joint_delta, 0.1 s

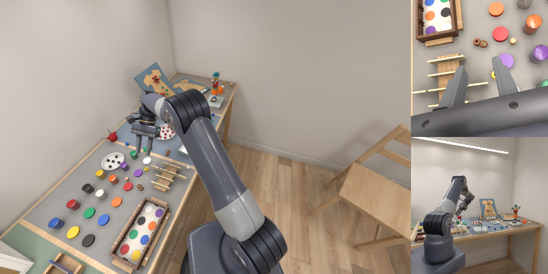R joints -24 57 51 32 98 47, 480 316 149, -57 31 -76, 45 89 3, 37. Torso joints 476. Base. Camera 19 138 700, 66 -14 -74, -21 -98 0

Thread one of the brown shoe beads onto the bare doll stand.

R471574397548523564500
